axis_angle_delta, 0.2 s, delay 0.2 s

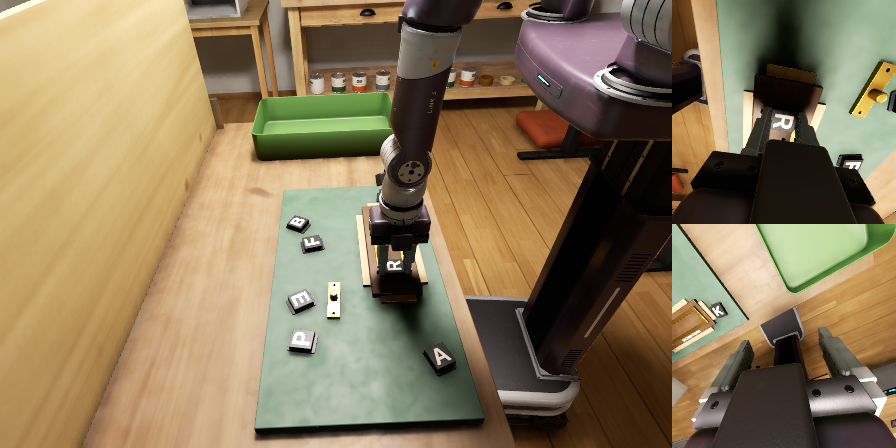R 347 -161 1101, 1 -1 -100, -21 -98 0, 94. L 400 272 900, 1 1 -100, 100 10 1, 35. Base. Camera 451 768 1431, 8 -75 -66, -100 -7 -4

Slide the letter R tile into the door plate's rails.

right position: 0.1 0.0 0.0; rotation: 0.83 0.55 -0.10 0.1
left position: 0.9 -9.2 -0.1; rotation: -0.98 -0.05 0.18 0.4; gripper: 2.4
base: 0.0 0.0 0.0
